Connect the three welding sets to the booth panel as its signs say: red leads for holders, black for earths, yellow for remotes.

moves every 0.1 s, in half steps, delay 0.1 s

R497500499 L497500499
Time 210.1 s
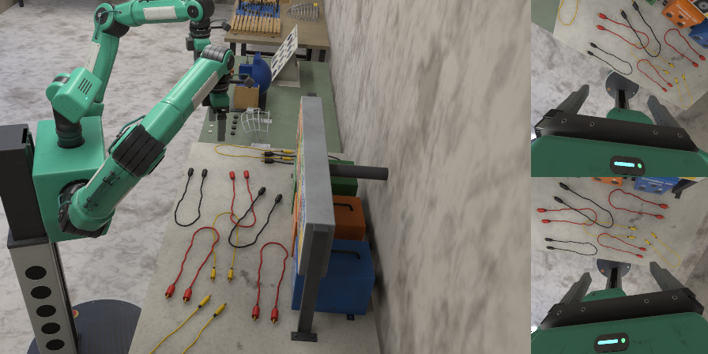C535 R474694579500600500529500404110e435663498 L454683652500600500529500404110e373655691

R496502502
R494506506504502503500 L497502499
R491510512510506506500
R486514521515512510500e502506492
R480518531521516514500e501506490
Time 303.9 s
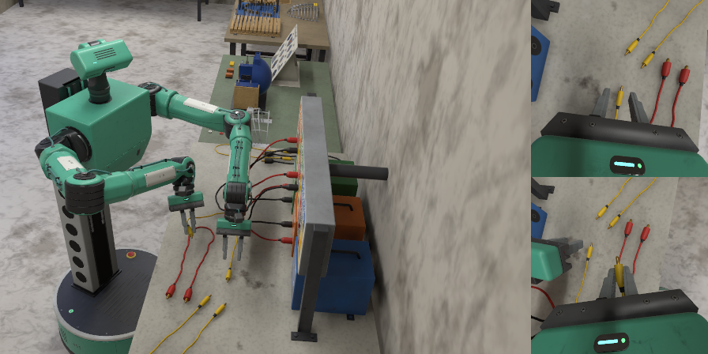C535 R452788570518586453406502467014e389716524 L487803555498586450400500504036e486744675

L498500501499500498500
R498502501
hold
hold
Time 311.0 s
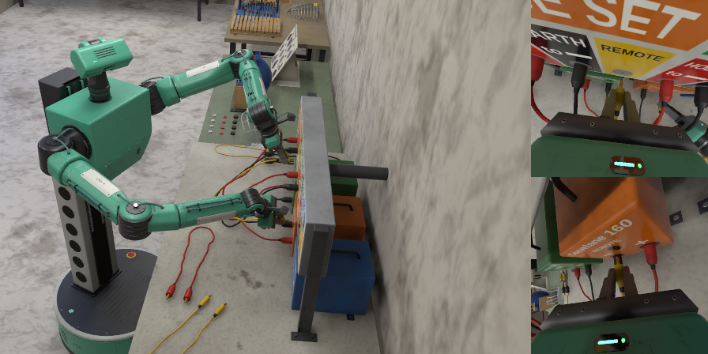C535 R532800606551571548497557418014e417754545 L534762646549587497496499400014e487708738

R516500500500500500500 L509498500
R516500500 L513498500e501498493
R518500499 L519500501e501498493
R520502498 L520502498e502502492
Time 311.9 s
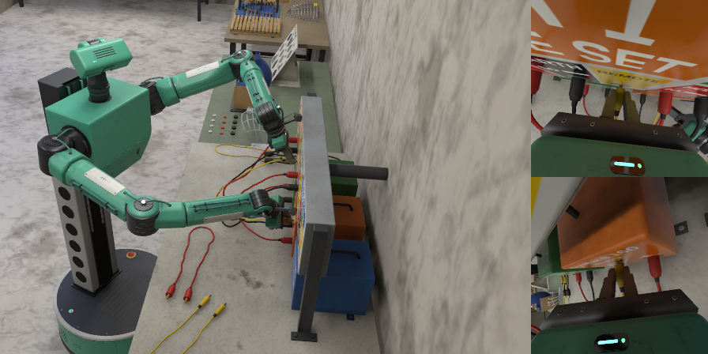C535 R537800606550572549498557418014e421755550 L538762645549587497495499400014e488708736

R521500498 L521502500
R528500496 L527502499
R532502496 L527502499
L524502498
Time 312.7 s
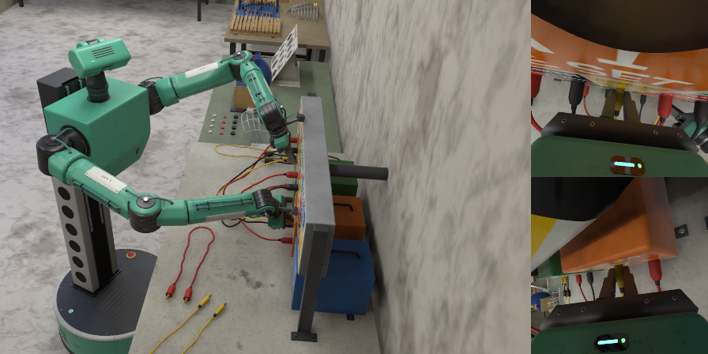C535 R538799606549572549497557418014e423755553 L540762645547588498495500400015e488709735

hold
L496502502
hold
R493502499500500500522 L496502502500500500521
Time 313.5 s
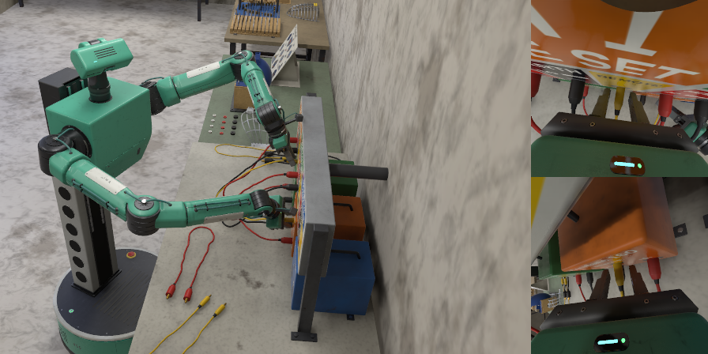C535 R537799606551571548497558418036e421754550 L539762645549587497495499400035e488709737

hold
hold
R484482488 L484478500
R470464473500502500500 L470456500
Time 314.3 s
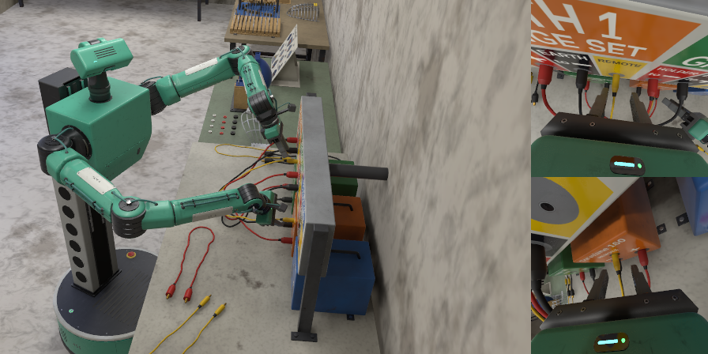C535 R528788596554572544491557418043e413748539 L530750643548587494489499401044e486704738

R445470432497536499500e441444445 L450500445500532500500
R447478435496538500500e444444455 L456508440500534500500
R445484441495536503500e449452464 L461514437500532500500
R444490442496536505500e452460469 L463516431500532500500
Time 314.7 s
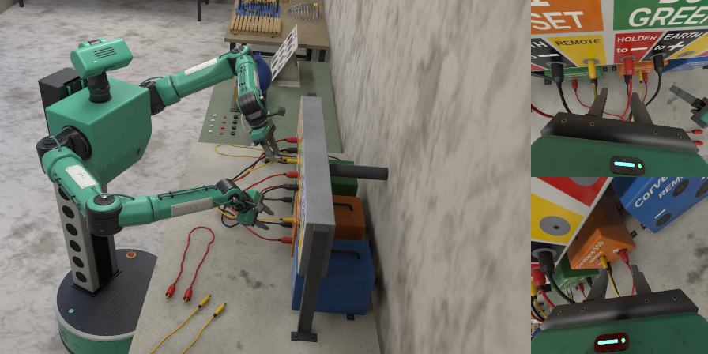C535 R516782580564573523466554423043e397734525 L520751629545587481463500407043e486703732

R440494444494536506500 L464518429500534500500
R437496443493536504500 L466518425499534498500
R436498448491536505500 L470518423497532499500e509512450
R430502451490536507500 L472522419498532501500e508512443
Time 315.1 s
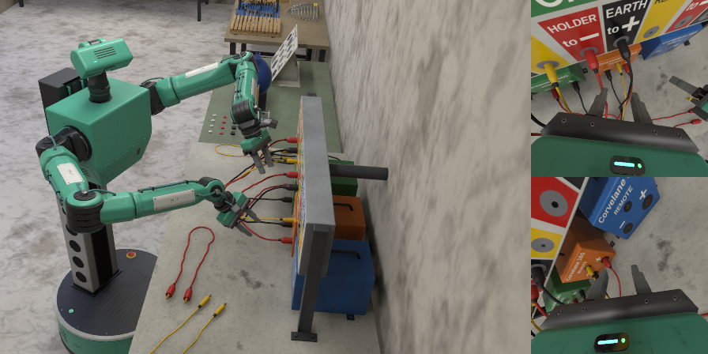C535 R502781568565576502445549432043e387728519 L513754613540587471441500419043e488705722

R429504452491536509500 L475528420500534500500e508518443
R424508452492536511500 L478534421500534500500
R423510455491534512500 L481540422499532498500
R423510458491534514500e472484490 L484544424499532498500
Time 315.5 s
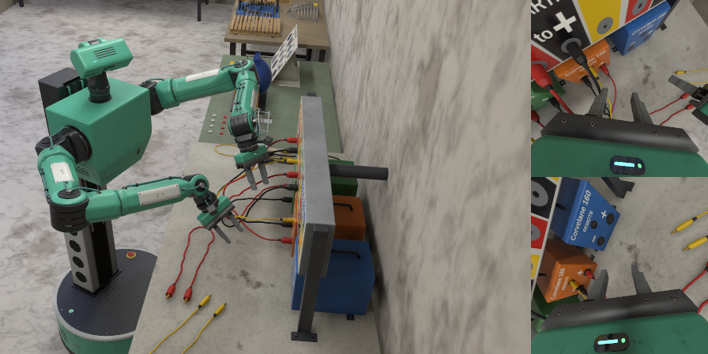C535 R487782558558579481426540446043e379725516 L508761596532587462424500435043e490710710

R421510459491534514500e477482494 L483548427500532500500
R420512461492534515500e479486495 L484550429498532501500
R423516462492534515500e481492494 L484550432498530501500
R424520464493534517500e483496493 L482550433500532500500
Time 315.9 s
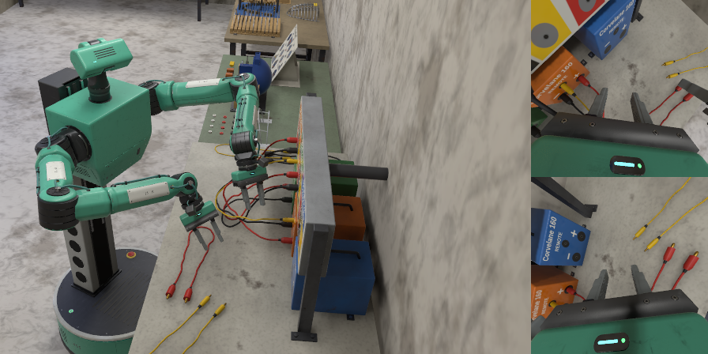C535 R470784549543583463412530464043e373722514 L505772581521587456411499455043e491719698

R427522466495534516500e489498497 L479546432499530498500
R428524468495534516500 L476546431499530498500
R433530473498534517500 L474544435500530500500
R438536474498534517500 L470544437500530500500e485542438
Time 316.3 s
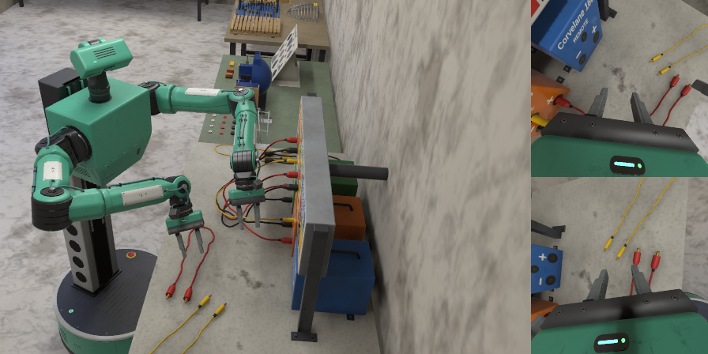C535 R456789542523585453403518487043e370722513 L500781566511587453403500476043e489728685

R444542476498534517500 L466544437498528501500e481538440
R448544480500532516500 L463542440497528499500
R453548484500532516500 L462540446498526501500
R461546487501530515500 L463538452498522501500
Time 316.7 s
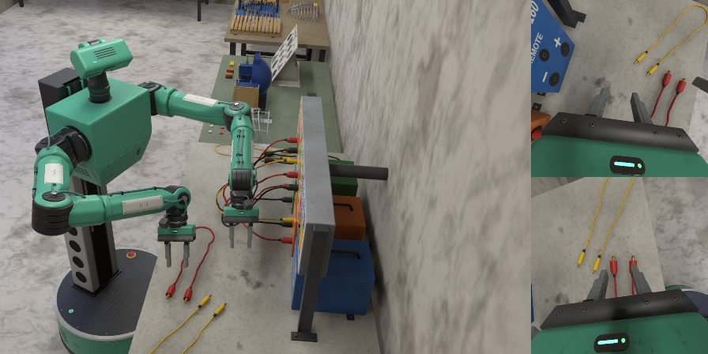C535 R444798537500586449401507510043e371726513 L493790553501587451400499497043e485737673

R470540491502524512500e513512502 L467532461498518501500
R479528495502518508500 L477524474500514500500
R488516499500510504500 L486512487500508500500
hold
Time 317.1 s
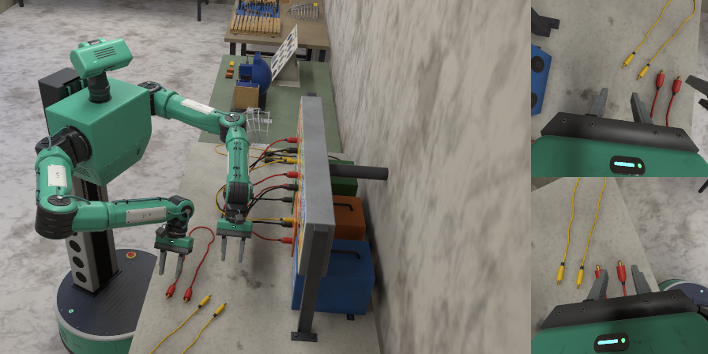C535 R440805535488586451403500524043e373728513 L488795546495587451400498507043e481742666

hold
hold
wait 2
R500500504 L498500505
hold
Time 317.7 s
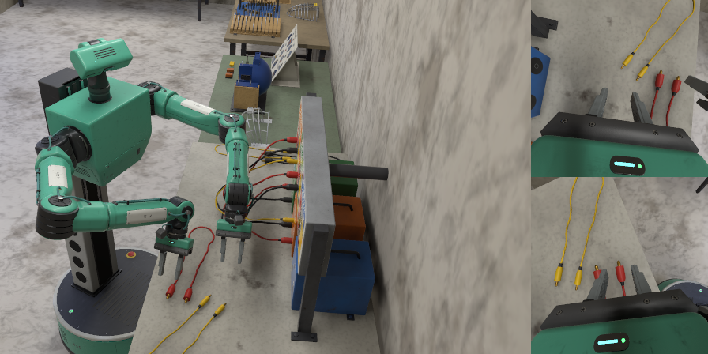C535 R440805535487586451403500524043e373728513 L488795546495587451400498507043e481742666

L499500503
hold
hold
R498522501
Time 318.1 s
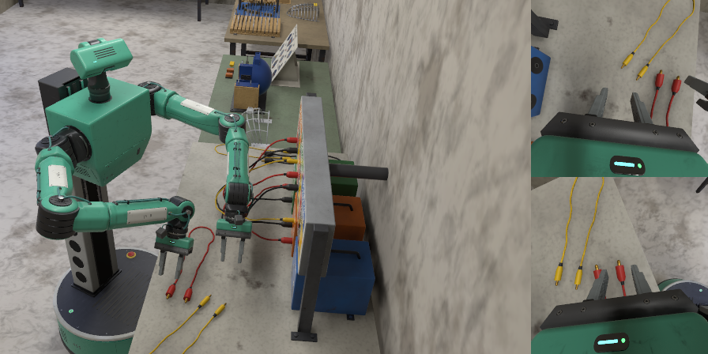C535 R440805536487586451403500524043e373728513 L488795546495587451400498507043e481742666

R500544500
R502560499500498500500
R502564499499496498500
R500558500e510524501
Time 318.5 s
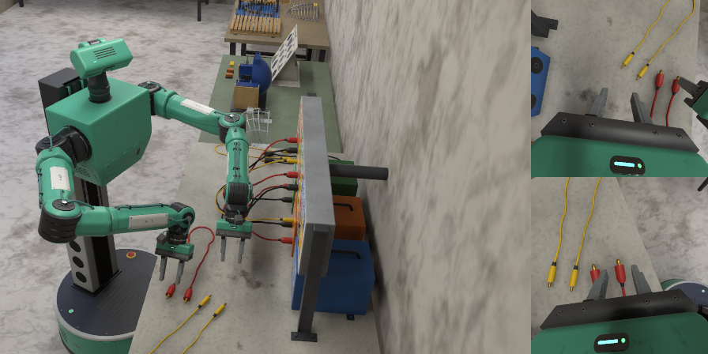C535 R440812535488586451403499524043e375733513 L488795546495587451400498507043e481742666

R500546500500498500500e511516503
R500532500500498500500
R500520500
R499510503
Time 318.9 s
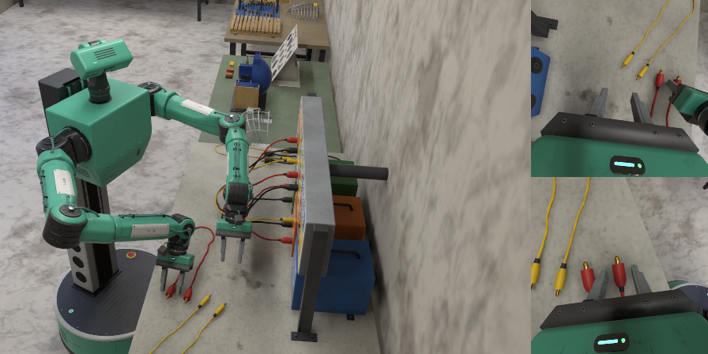C535 R440823535489586451402500522043e377737514 L488795546495587451400498507043e481743666

hold
R499508503500500500460
R499508503502500499460
R500508500502500499470
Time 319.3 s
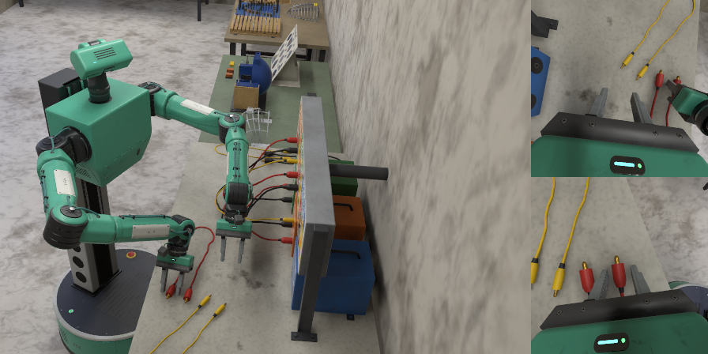C535 R440823535488586450402499522022e377737514 L488795546495587451400498507043e481742666

hold
hold
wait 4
R498484501 L493502499
R498456501 L486502494
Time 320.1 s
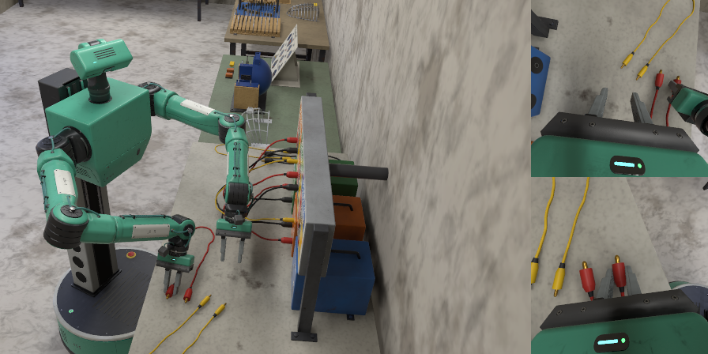C535 R441823535488586450402499522021e377737514 L488795546495587451400498507043e481743666

R496424502e481464494 L475500491500502500500e491492487
R492408507499496498500e478450496 L466500487
R483404516499490498500 L454504482499502498500
R475408525500486500500 L443510474499504498500
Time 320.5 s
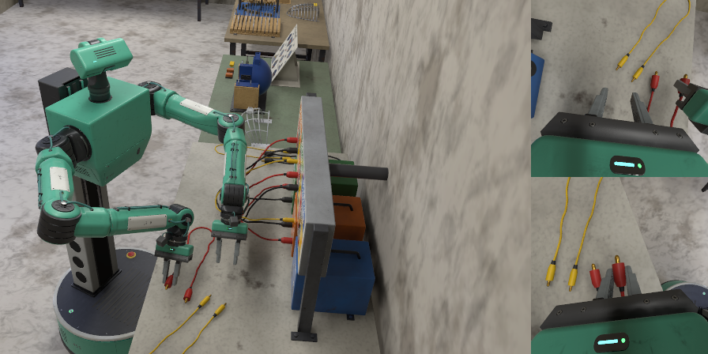C535 R440809535490586451402500521021e373730513 L483795544495587451400498508043e480741664

R459418538500480500500 L429512466499506498500
R448432551499474498500 L421518463499506498500e472504461
R440448557498474496500 L419524464499506498500e469506460
R441462555499478498500 L426526467497504499500e471510463
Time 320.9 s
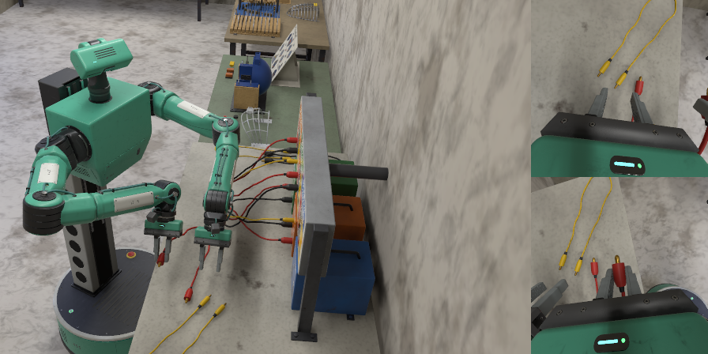C535 R431790544500586450400502503021e362722511 L467799536494587450401500512043e473742655

R450476545499482498500e476486497 L438526474497504499500e476512468
R462484534501488497500e481488499 L454518482499504498500
R477492521 L475510491
R491500509500498500500
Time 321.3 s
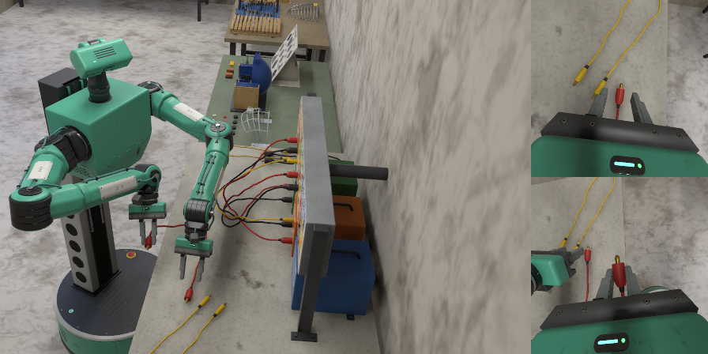C535 R421785552508586450400504492021e358720511 L455803531493586450401501515043e469744650

L501500502
hold
hold
R499500503
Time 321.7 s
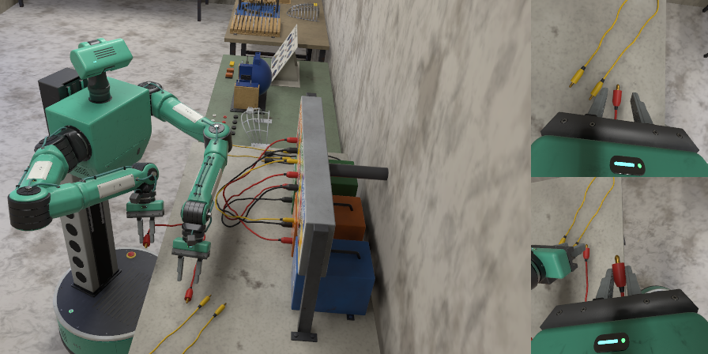C535 R421785552508586450400504491021e358720511 L455803531493586450401501515043e469744650

L499512503500498500500
L500532504500496500500
L500552504500492500500
L500566504500492500500
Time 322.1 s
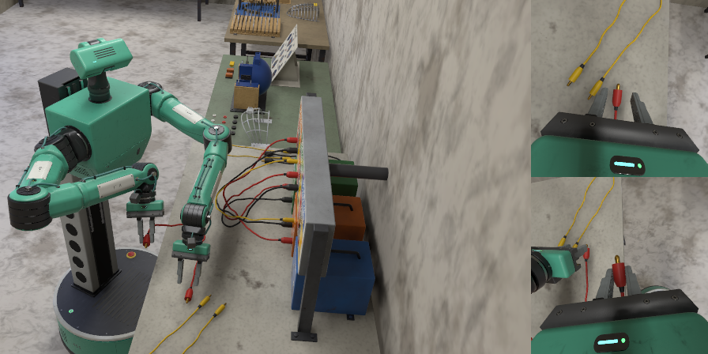C535 R421785552508586450400504491021e358720511 L455810531495586450401501512043e469747650

L499562503498494501500
L499552503e494522497
L499536503500498500500e494514497
L497526504
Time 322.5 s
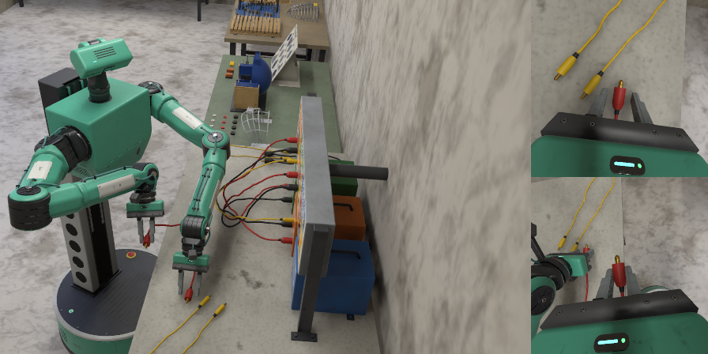C535 R421785552508586450400504491021e358720511 L455821531496586450400500509043e467753649

L496516502
hold
hold
L499506503500500500460
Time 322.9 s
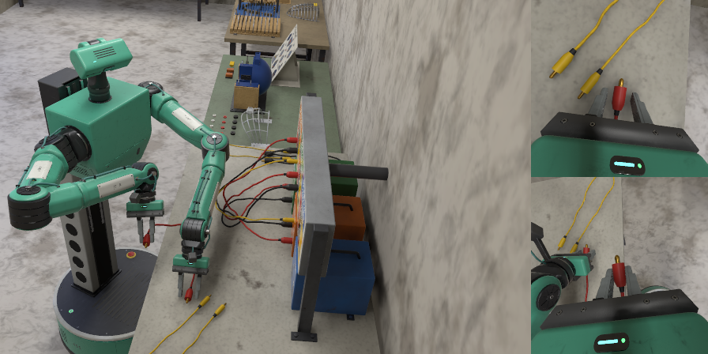C535 R421785553508586450400504491021e358720511 L455822531495586449400500508043e467754649

L499506503500500500460
L501506502502500499460
L498506501502500499478
hold
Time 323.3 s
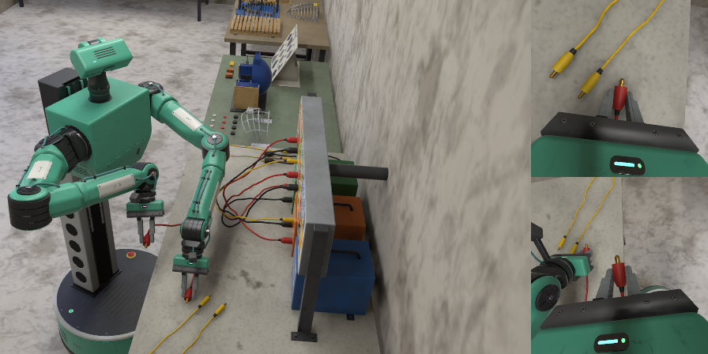C535 R421785553508586450400504491021e358720511 L455822531495586450400500508022e467754649

hold
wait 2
R499492503500498500500 L498482501
R502482504 L500454500
R502472504501496497500 L502420504500498500500e511452508
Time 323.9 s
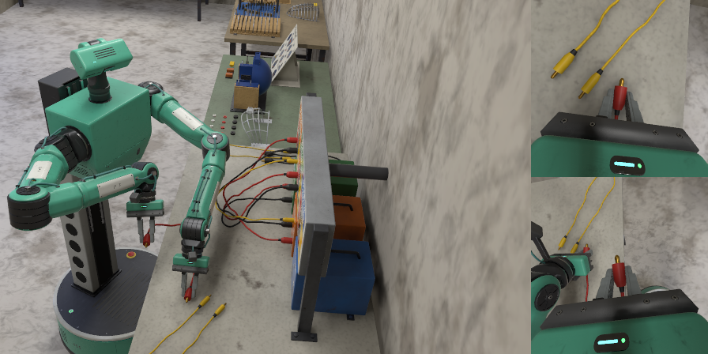C535 R421784552508586450401504491021e358719511 L455818531496587450400500508022e468752649

R503464505500492496500 L506404511498494501500e517438514
R506460506500492496500e491488500 L517396518499490498500e519432519
R511458508501492497500e493482504 L524398523500486500500e520434524
R515462508501490497500 L531402529500482500500e519438526
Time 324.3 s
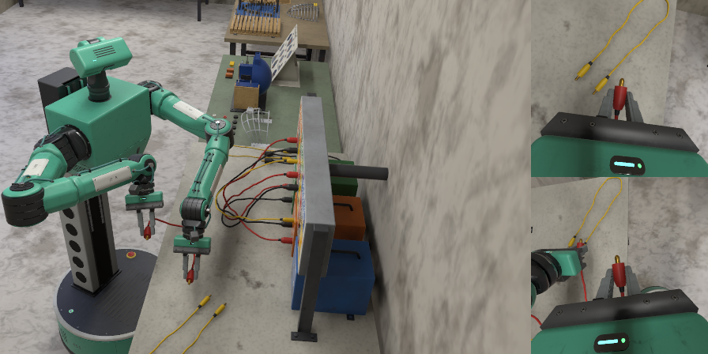C535 R423776553513586451401507485021e355716511 L458797534499586450400500501022e472738653

R522458511500488496500 L536400533500478500500e517432532
R528460514500488496500 L539404538500476500500
R536464517500488496500 L542406541500474500500
R546470518500486496500 L550416546501472502500
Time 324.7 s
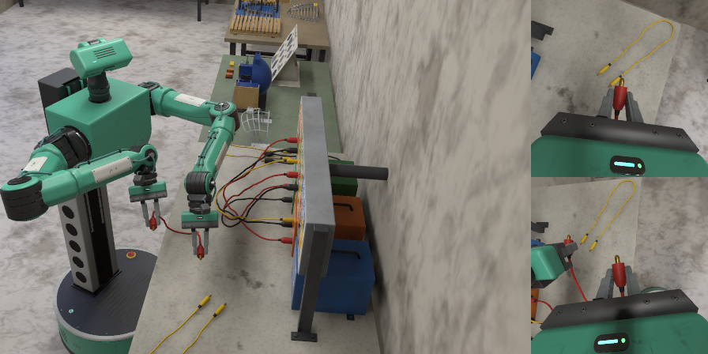C535 R429767555520586453403510477021e356712512 L467776541508586450401500484022e475724660

R558476523502484495500 L556422554501470502500e515444544
R572480529502482495500 L565436561500470500500e517448552
R583486532502480495500 L570448567500468500500
R590490536502478492500 L573464568501468502500
